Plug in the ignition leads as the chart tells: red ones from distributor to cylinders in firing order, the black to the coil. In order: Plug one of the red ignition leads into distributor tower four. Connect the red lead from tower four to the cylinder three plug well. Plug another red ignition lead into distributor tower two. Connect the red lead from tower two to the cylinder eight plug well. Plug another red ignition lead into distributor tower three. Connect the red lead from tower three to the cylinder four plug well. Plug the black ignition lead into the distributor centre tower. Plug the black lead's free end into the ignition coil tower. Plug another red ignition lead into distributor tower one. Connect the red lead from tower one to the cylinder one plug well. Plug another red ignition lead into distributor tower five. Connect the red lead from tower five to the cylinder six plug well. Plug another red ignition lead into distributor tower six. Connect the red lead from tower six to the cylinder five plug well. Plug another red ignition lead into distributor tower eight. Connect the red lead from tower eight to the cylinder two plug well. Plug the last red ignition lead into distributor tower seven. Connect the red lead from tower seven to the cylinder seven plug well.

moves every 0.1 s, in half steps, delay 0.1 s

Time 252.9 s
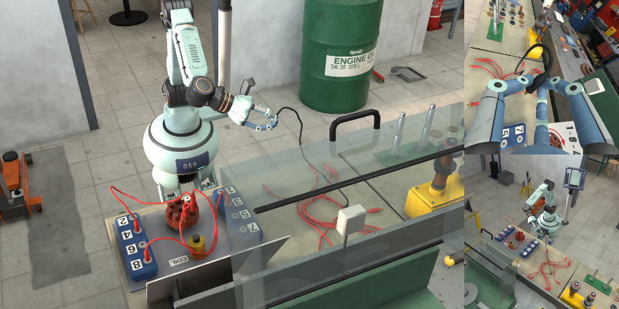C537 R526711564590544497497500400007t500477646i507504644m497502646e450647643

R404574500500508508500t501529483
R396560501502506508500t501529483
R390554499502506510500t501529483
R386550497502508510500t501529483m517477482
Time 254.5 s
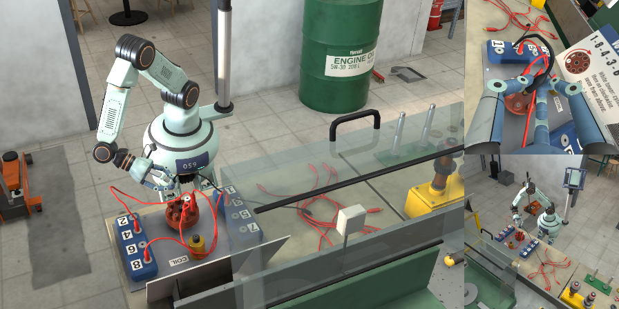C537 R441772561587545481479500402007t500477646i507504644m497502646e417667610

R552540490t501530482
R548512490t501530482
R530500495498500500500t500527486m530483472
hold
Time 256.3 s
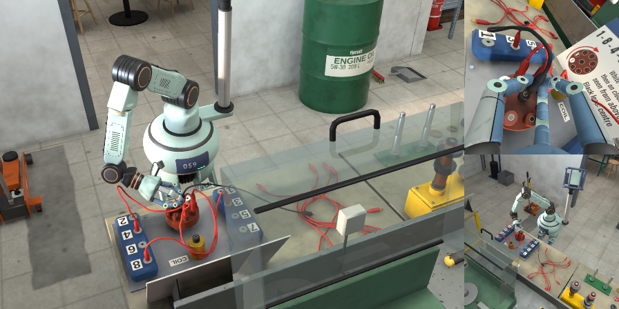C537 R448785557589540481479500402008t500477646i509504645m499503645e414680598

R498508502i486493491m515490489
R494506504t500515494m514490489
R492506506
R492506506i485493492
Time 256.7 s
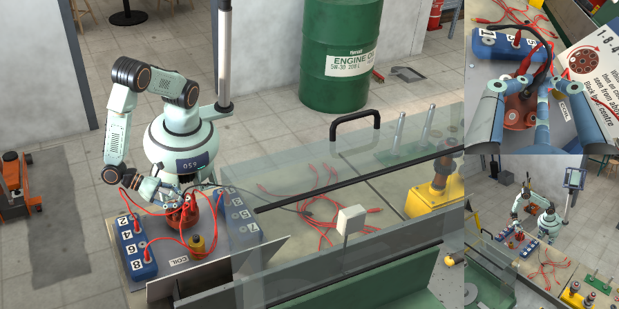C537 R447785557590540481479500402009t500476647i510504645m500503645e413681598

R492506506i486493492
R492504506
R496506504t500514494m513490490
R500508500
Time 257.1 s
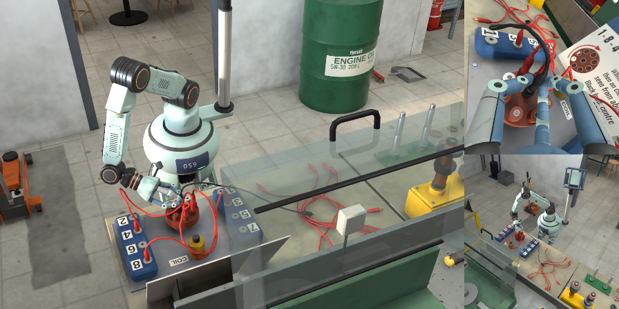C537 R446786559590540480479500402009t500477647i510504645m500503645e412681598

R500510498
R500510498
R502508498
R504504498
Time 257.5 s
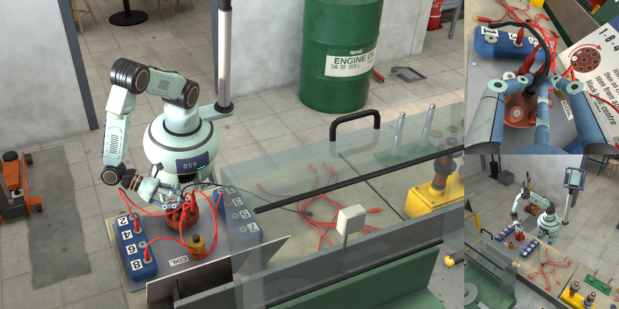C537 R447787558590540481479500402009t500477647i511504645m500503645e412682597

R504504498
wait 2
R500504498
hold
R500504500
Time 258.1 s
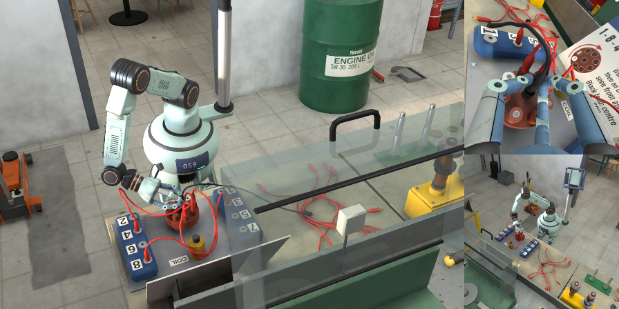C537 R447787558590540481479500402009t500476647i511504645m500503645e412683597

hold
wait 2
Rt500513495i487495493m509492492
Rt500508497i496500497m498499497
R500504498500500502500t500502499i506506501m484506501
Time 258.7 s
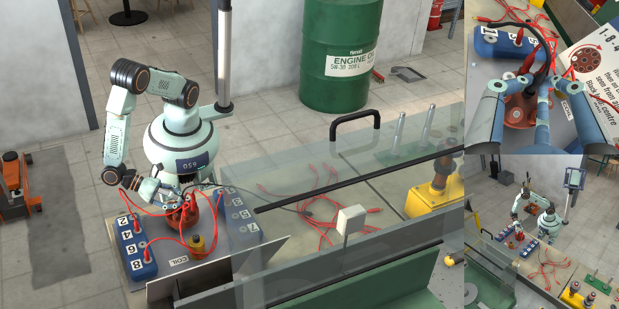C537 R447787558590540481479500402009t500476647i511504645m500503645e412683597

R500504498500500504500t500499500i510508502m480509502
R500502498500500508500i511508502m480508503
R500500500502500510500i510507502m485506502
R502500500505498516500i508505501m485506502
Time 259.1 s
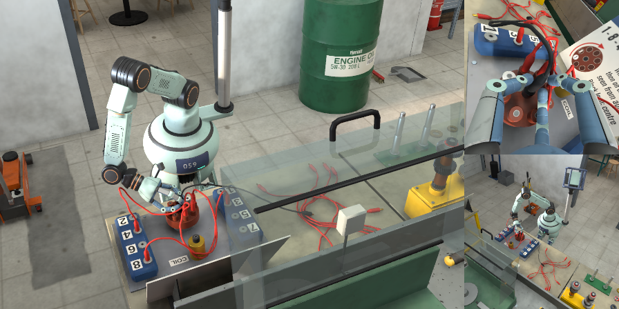C537 R447787558588544481479499402024t500476647i518511646m488509644e413681598

R502498500505496524500i507503501m484505503
R502498500505492530500m484504503
R502496500506490534500m485503503
R504496500506488536500i504501502m486502503
